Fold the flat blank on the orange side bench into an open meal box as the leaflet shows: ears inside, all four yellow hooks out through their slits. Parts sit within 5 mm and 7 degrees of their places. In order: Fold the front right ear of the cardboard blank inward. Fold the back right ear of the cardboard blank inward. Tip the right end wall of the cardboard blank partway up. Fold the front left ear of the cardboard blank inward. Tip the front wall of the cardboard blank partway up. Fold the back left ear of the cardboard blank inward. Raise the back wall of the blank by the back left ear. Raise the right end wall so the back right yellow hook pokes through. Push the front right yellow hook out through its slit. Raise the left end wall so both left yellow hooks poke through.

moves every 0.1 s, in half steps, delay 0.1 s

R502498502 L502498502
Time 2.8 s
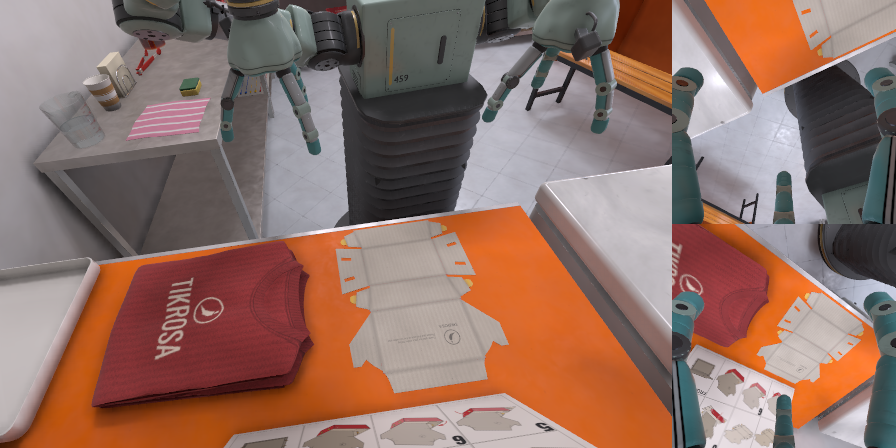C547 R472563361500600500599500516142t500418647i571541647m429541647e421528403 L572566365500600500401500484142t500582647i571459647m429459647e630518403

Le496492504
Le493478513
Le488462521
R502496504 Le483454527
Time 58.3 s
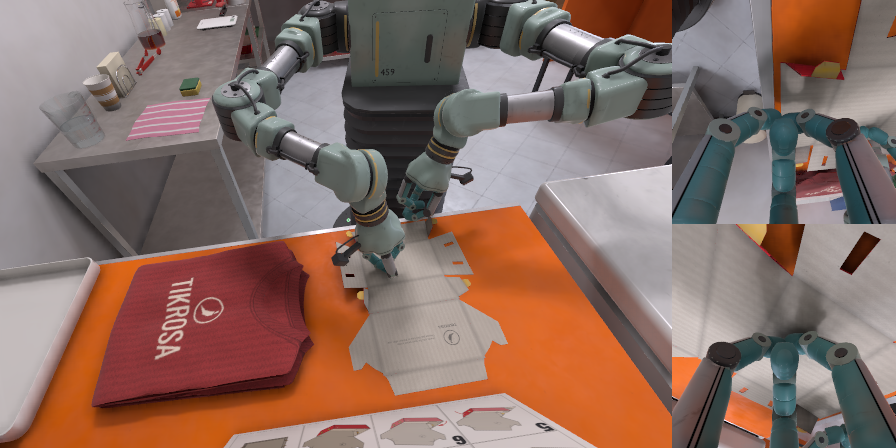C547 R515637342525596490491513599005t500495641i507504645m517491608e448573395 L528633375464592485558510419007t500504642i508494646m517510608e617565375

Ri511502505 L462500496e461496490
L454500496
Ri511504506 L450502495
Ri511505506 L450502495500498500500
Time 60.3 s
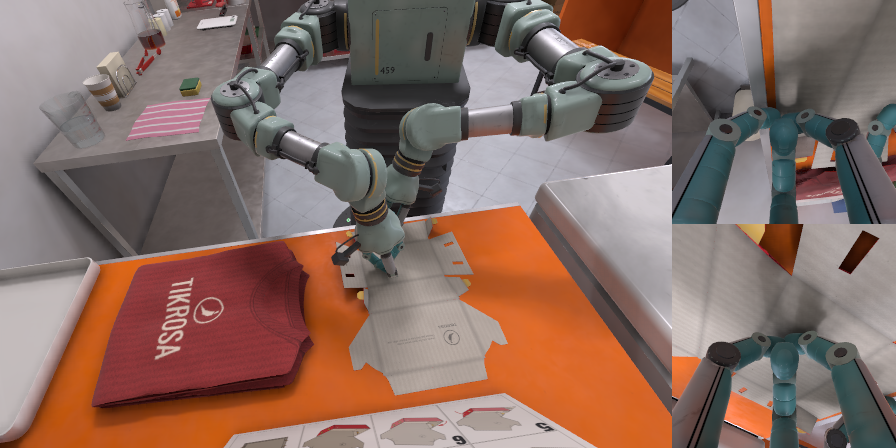C547 R515637342526596489491513599005t500495642i507504645m517491608e448573395 L511636371464592486558510419007t500504641i510493648m517510608e601568372

Ri510510506 L503480494i500513497
Ri511510506 L503472490i497513494
Ri512511506 L503464486i494509494
Ri513511507 L506460480i492506494
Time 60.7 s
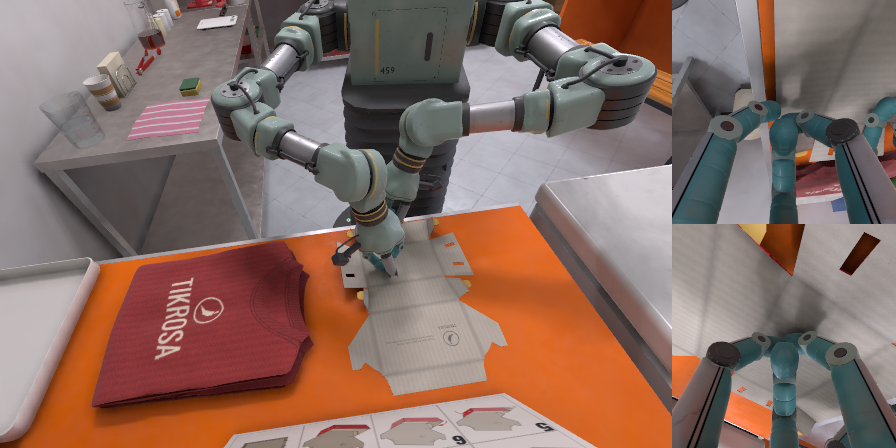C547 R515637342526596489491513599005t500495642i507504645m517491608e448573395 L511633371464592486558510419009t500504641i514496649m517510608e601566372

L506458474i488505493e506464503
Ri513512507 L510462477i485504492e508468503
L517472490500500498500i483505490
Ri514513507 L533494513504500496500i490503495
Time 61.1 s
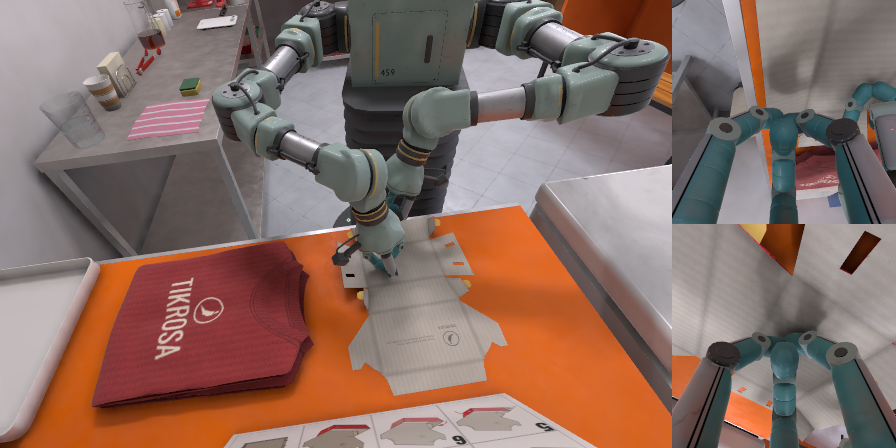C547 R515637342526596490491513599006t500495642i507504645m517491608e448573395 L513627368465592486558510419005t500504641i507495645m517510608e603560372

L555518537507502495500i498501499
L574546545509502493500i501500501
Ri514511507 L585562538511502493500i501500501
L574558521509500493500
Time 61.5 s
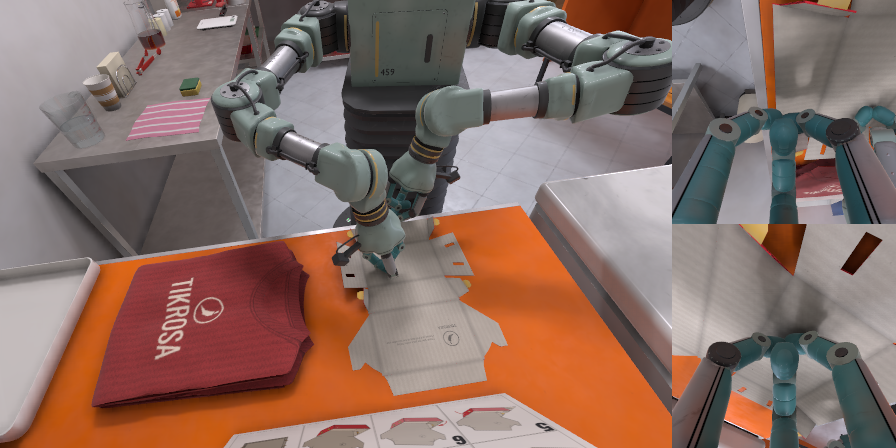C547 R515637342526596489491513599006t500495642i507504645m517491608e448573395 L522631373467594489558511419006t500504641i508494646m517510608e608561373

Ri514511507 L552536505507500495500i500501500
L527512494
L511498489
L505488488
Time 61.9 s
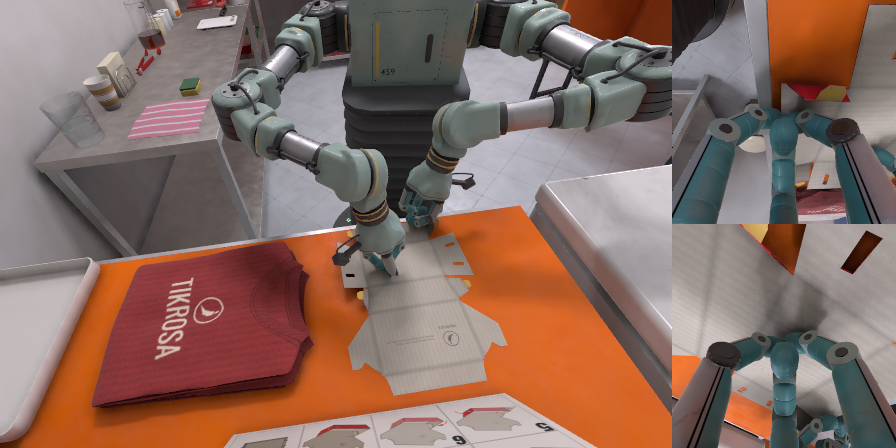C547 R515637342526596489491513599006t500495642i507504645m517491608e448573395 L530637374470595492558512420006t500504641i509494647m517510608e616566375

L501476490i500503499
L501464492
L501458490i498504499
Ri513512506 L501456484i496505498
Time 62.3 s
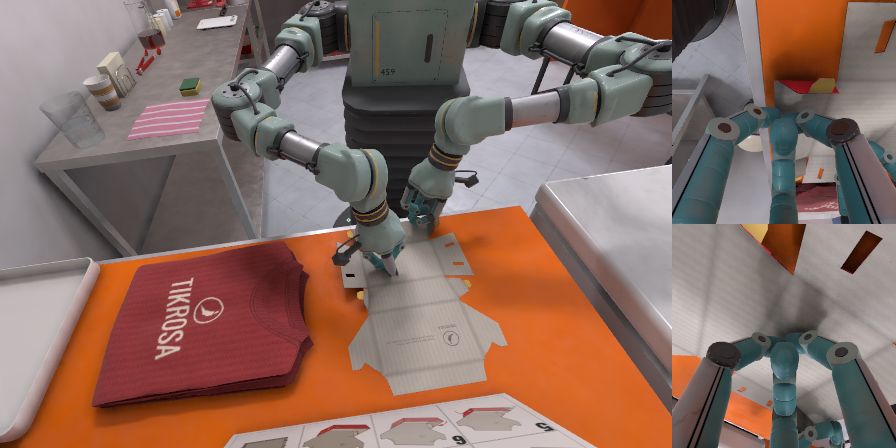C547 R515637342526596489491513599006t500495642i507504645m517491608e448573395 L530633372470595493558512420007t500504641i510494647m517510608e617564375

L502458478i495506498
L502462474i495506497
Ri511511506 L505466468
Ri509510506 L505472464i495506495
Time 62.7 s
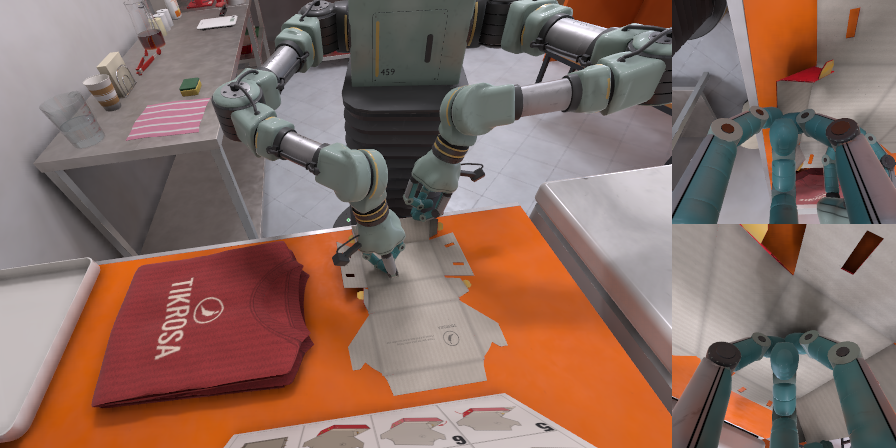C547 R515637342526596489491513599006t500495642i508504645m517491608e448573395 L531626369470595493558512420006t500504642i509496647m517510608e618559375

Ri508509506 L506478460i497503497e502482502
Ri507509506 L504484460i499500499
Ri506508505 L504490458i500499500
L504498460
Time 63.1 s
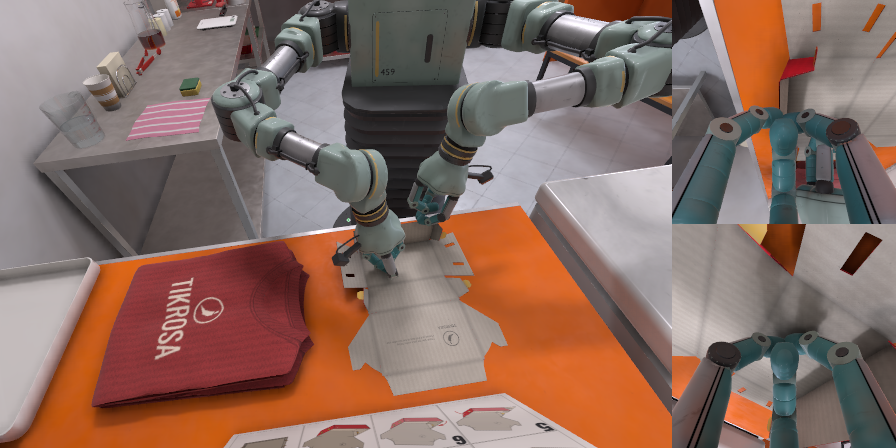C547 R515637342526596490491513599005t500495642i507504645m517491608e448573395 L532623362470595493558512420007t500504642i509495647m517510608e618556376

Ri506508505 L506504462
Ri506507505 L505508468
L504508476i498502499
Li498503499
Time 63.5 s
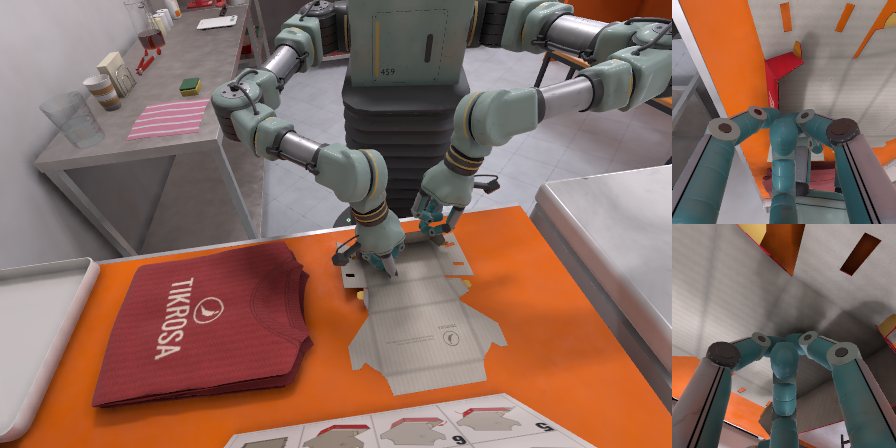C547 R515637342525596490491513599005t500495642i507504645m517491608e448573395 L533624355470595493558512420007t500504641i509494647m517510608e618557376

L501502494i498502499
L500496498i499501500
L500490498
L500480498
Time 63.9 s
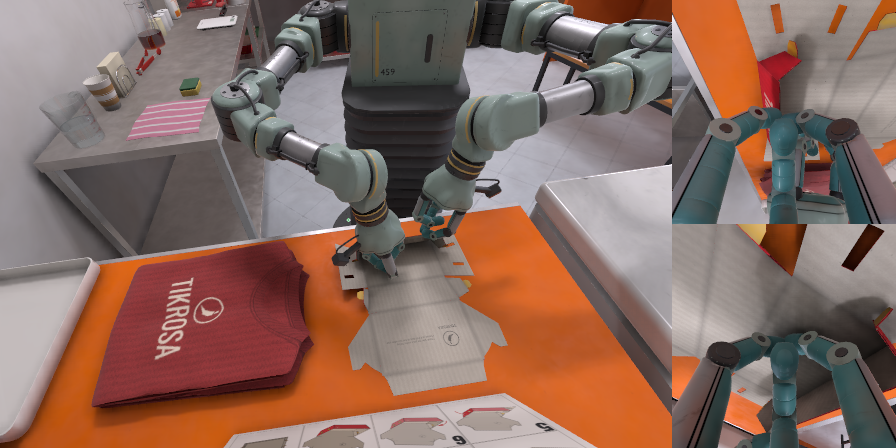C547 R515637342525596490491513599005t500495642i507504645m517491608e448573395 L533624354470595493558512420007t500504641i509494647m517510608e618557376

L500472498i499501499
Ri506507505 L506474497498498496500
L518482498497496490500
L533492489494494479500
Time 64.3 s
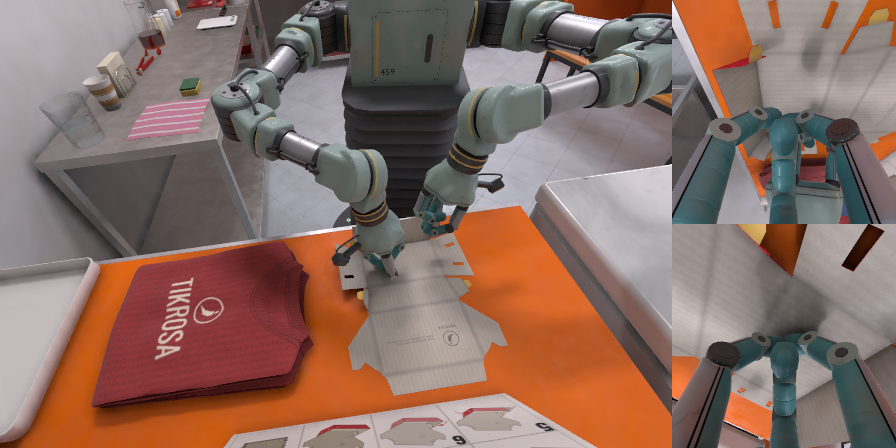C547 R515637342525596490491513599005t500495642i507504645m517491608e448573395 L534620354472596492559511420007t500504641i509494647m517510608e618554376

L549500472491490469500
L557506453487488463500
L558512433486486459500
L555518423484486458500
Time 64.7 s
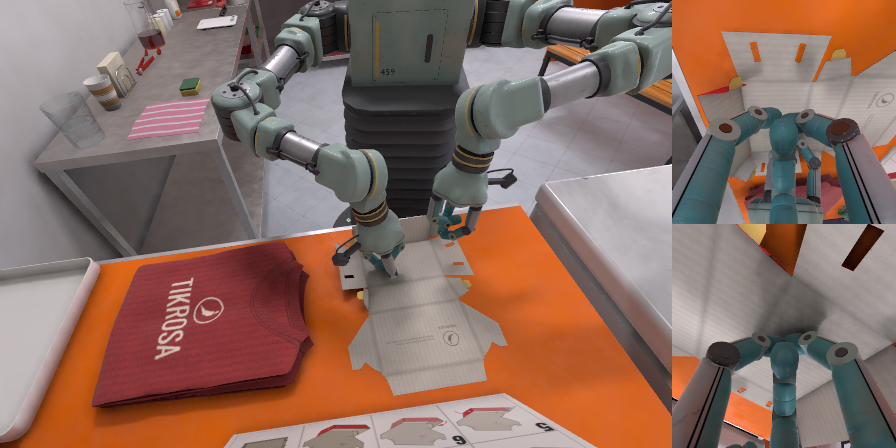C547 R515637342525596490491513599005t500495642i507504645m517491608e448573395 L543621347491598485564494424007t500504641i509494647m517510608e614548376

L548526418484486458500
Ri507507505 L539536423484488460500
L530546433484488460500
L521552450483488464500
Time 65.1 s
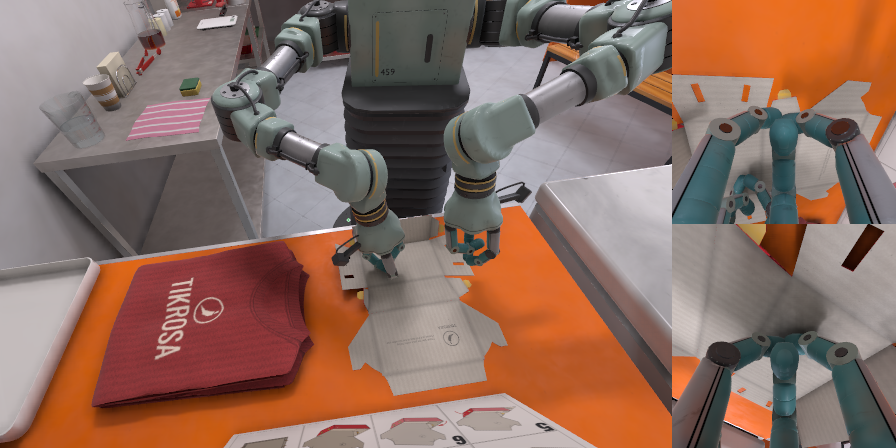C547 R515637342525596490491513599005t500495642i506504645m517491608e448573395 L550627334515596477566473430007t500504641i509494647m517510608e603547374

L511548471485490470500
L505536486490494481500
L502520496
Ri508506506
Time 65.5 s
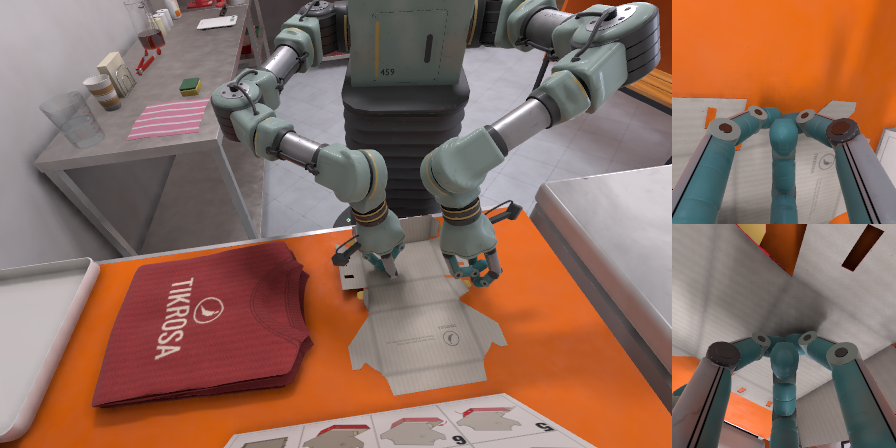C547 R515637342526596490491513599005t500495642i506504645m517491608e448573395 L552633329528592472565460435007t500504641i509494647m517510608e595550373

hold
Ri508507506 L500498502
Ri509508506
Ri510509506
Ri511509506
Ri512510506 L500502500
L498510498
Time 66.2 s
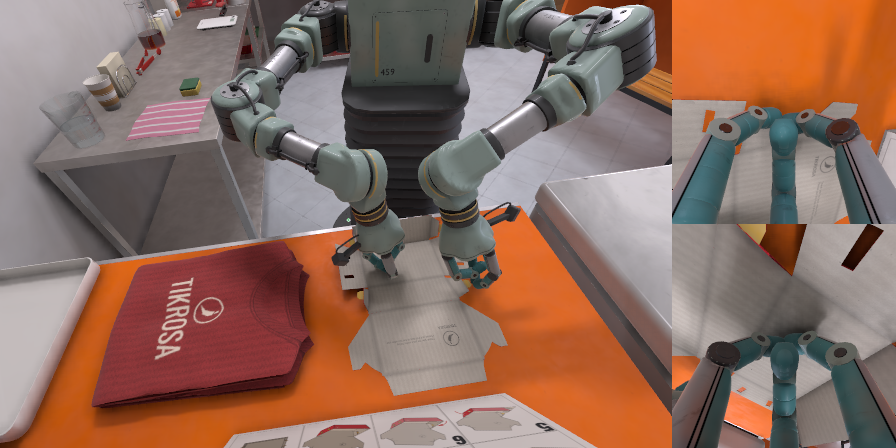C547 R515637342526596490491513599006t500494642i507504645m517491608e448573395 L552634329529591471564459435007t500504641i509494647m517510608e594551373

Ri513511507 L498516496500502500500
Ri512511506 L496516498
L496510498
L494504499
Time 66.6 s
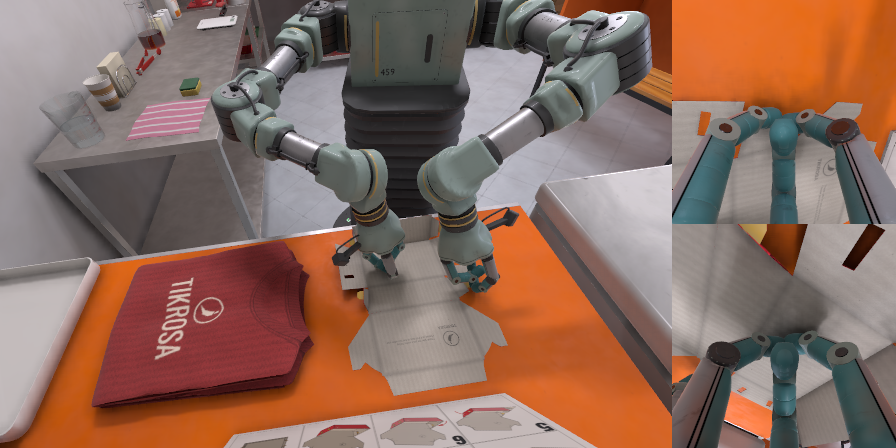C547 R515637342526596490491513599006t500495642i507504645m517491608e448573395 L552636329529591471564459435007t500504641i509495647m517510608e593552373

Ri510510506 L492502499i499500500
Ri509509506 L488500499
Ri508509506 L490500499i498499500
Ri507508506 L492500499i497498500
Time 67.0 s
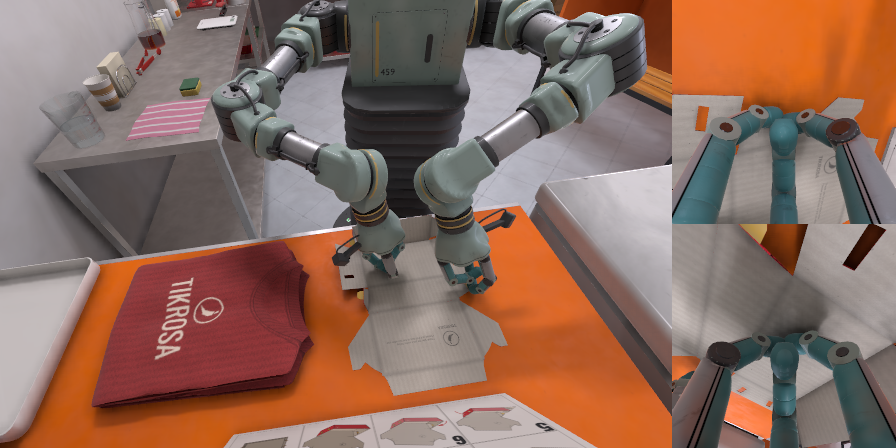C547 R515637342526596490491513599006t500495642i507504645m517491608e448573395 L550637328529591471564459435007t500504642i509496647m517510608e592553372

L496496500i496497500
Ri507508505 L496490500
Ri507508506 L494484499i495496499
Ri508509506 L490478499i494496498
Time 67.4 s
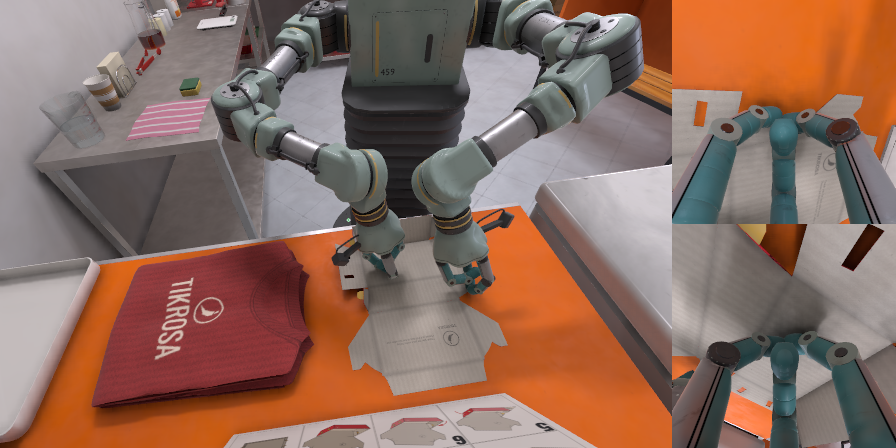C547 R515637342525596490491513599005t500495642i507504645m517491608e448573395 L550636328529591471564459435007t500504642i510495648m517510608e591553372

L488476499i493497497
Ri509509506 L484476499i491497495
Ri510509506 L486478499i489497494
L492482499i488497494
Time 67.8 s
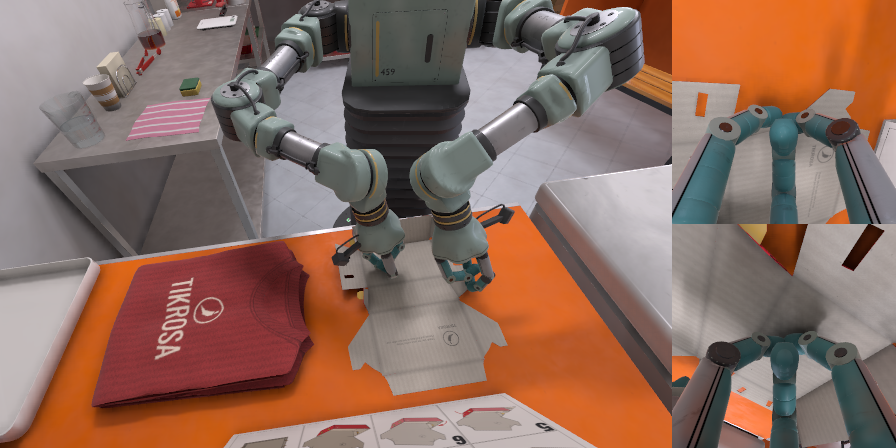C547 R515637342525596489491513599006t500494642i507504645m517491608e448573395 L548632327529591471564459435006t500504641i509495646m517510608e589550373

Ri511510506 L506492503i489497496
L522508506i494499499
L527522509i500501501
Ri512510506 L523534508i502502501
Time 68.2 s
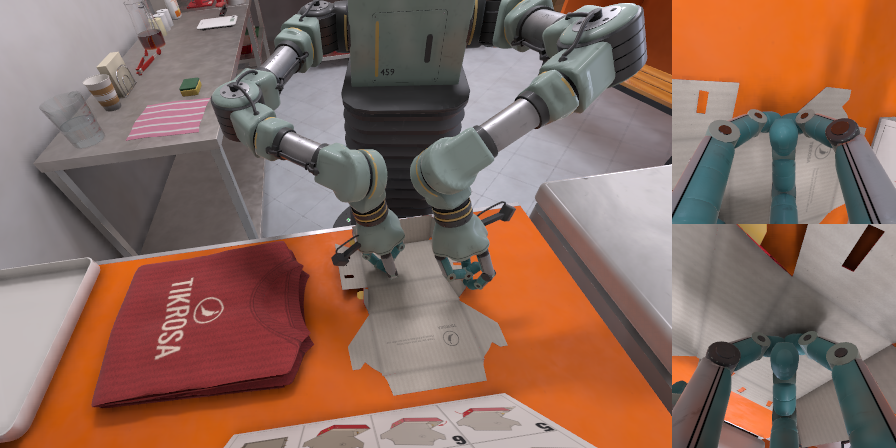C547 R515637342526596490491513599006t500494642i507504645m517491608e448573395 L549632328529591471564459435006t500504641i506493646m517510608e590550373

L510532503
L496520500i501502500
Ri511509506 L486504497
Ri510509506 L486496499
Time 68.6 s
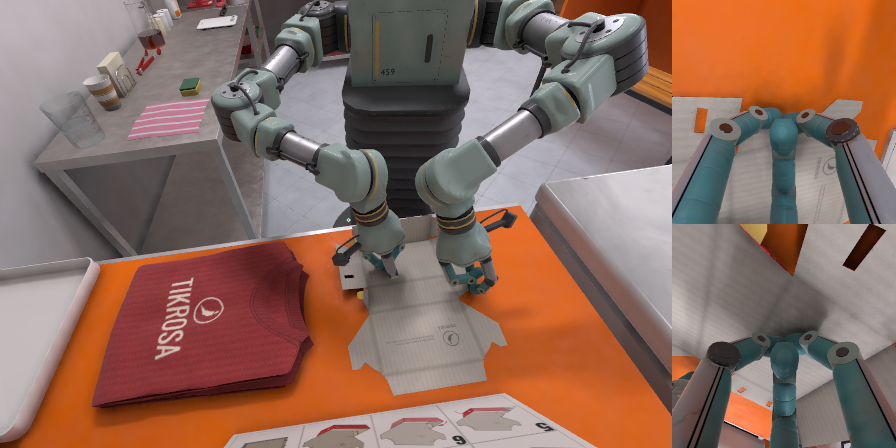C547 R515637342526596490491513599006t500495642i507504645m517491608e448573395 L551637328529591471564459435007t500505642i509496646m517510608e592553372

Ri509508506 L490490499498500502500
Ri508508506 L494484501497502506500i497498500
Ri508507506 L494478503497502508500i495496500
Ri507507505 L496478502497502510500i494496499
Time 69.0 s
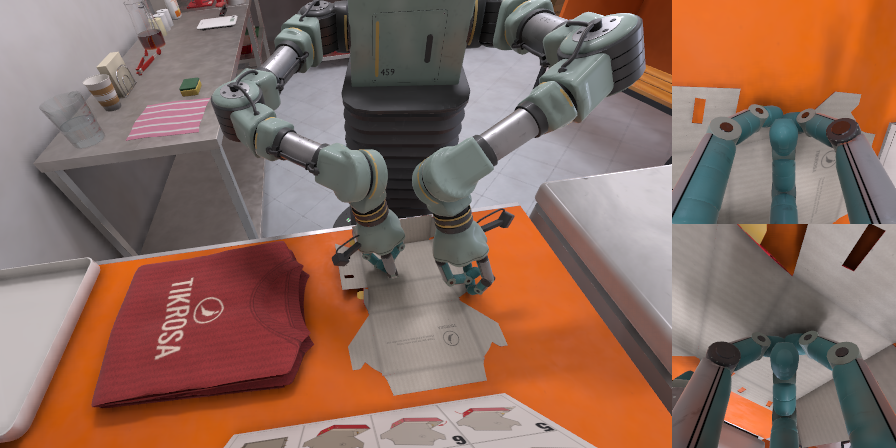C547 R515637342526596490491513599006t500495642i507504645m517491608e448573395 L549635328527591470564460435007t500505642i510496647m517510608e591553373

L492480501497502512500i493495499
Ri507507505 L490482499497502512500i493494498
L486482499495502514500
L484486497495502512500i494493497
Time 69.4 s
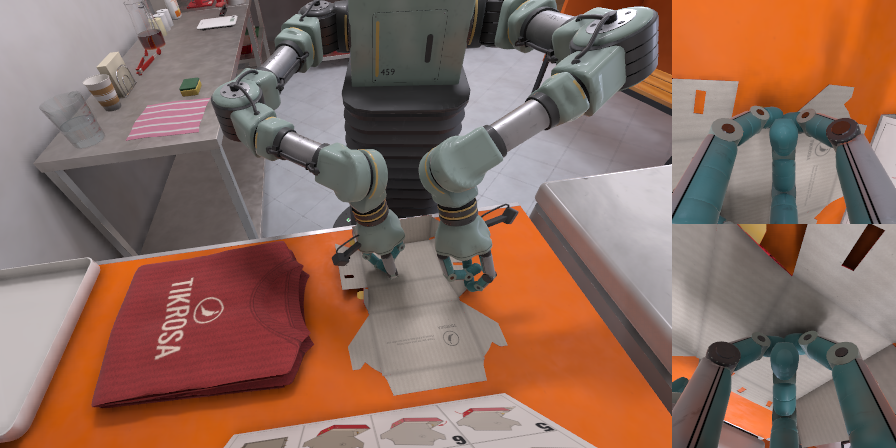C547 R515637342525596490491513599006t500494642i507504645m517491608e448573395 L548632327522592468566462435006t500505642i508496647m517510608e595551373

L482490496497502512500
L482494496497502510500i497495498
L484498497i501500500
L484498497i506506502
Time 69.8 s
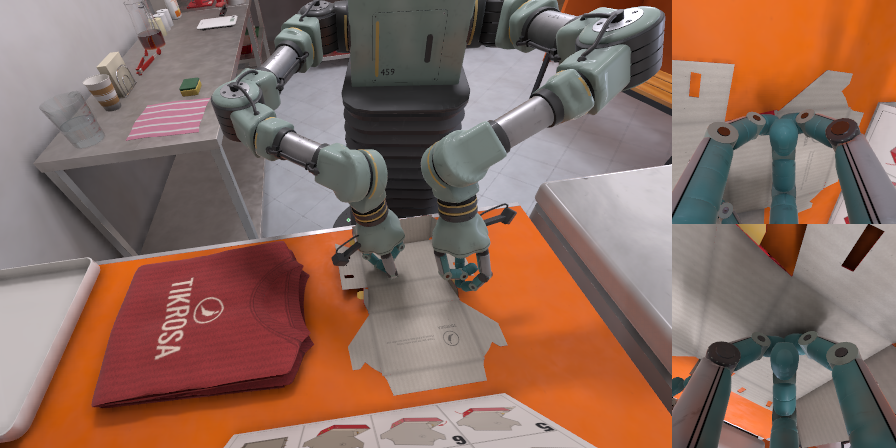C547 R515637342526596490491513599005t500494642i506504645m517491608e448573395 L545631326515593466567465435007t500504641i504490645m517510608e597551373

L484500497i507509503
L484502497i503504501
L486504499i499501500
L488506499i497499499
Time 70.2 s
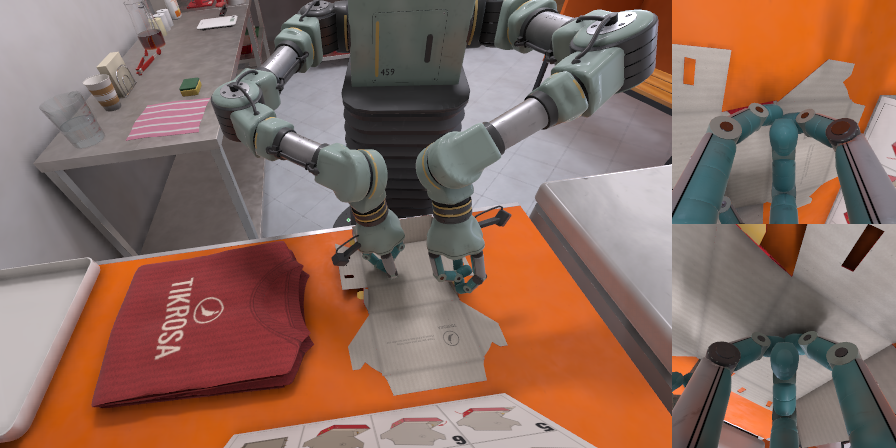C547 R515637342526596490491513599005t500494642i506504645m517491608e448573395 L542631326515593465567465435007t500504642i511497647m517510608e595552373

L488506499i497498499
L490506499i496497499
L492504499i498499499
Li499500500
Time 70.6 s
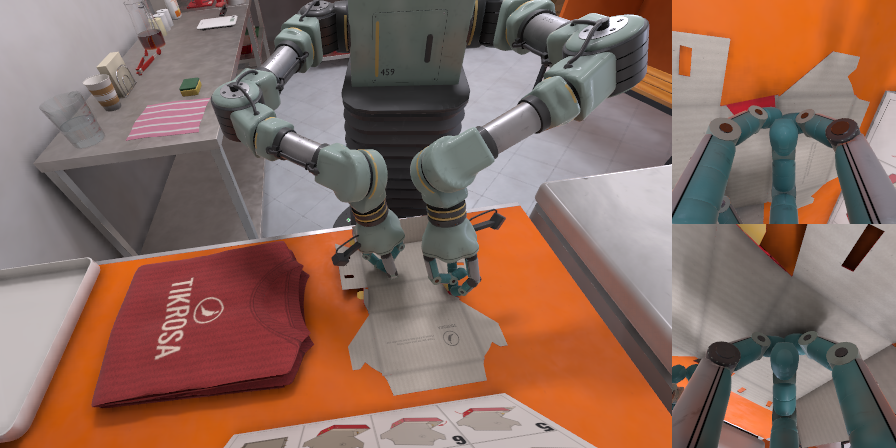C547 R515637342526596490491513599005t500494642i506504645m517491608e448573395 L540632325515593466567465435006t500504641i509494647m517510608e592553372

R501512506 L500496498
R501508506 L498486496500500498500
R501502506i508506506 L500474496502500496500
R501498506 L505462494503498494500
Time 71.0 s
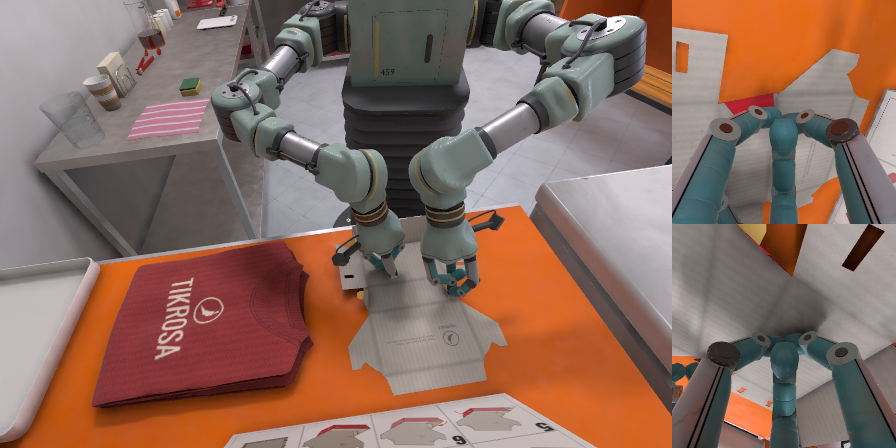C547 R515637342526596490491513599006t500494642i507504645m517491608e448573395 L540632325515593466567465435007t500504641i509494647m517510608e592553372

R499496508 L510462497505502494500
R499494508i510508506 L508472497508508499500
R499488506i510508505 L508482499516516503500
R500480504 L506490499521524508500
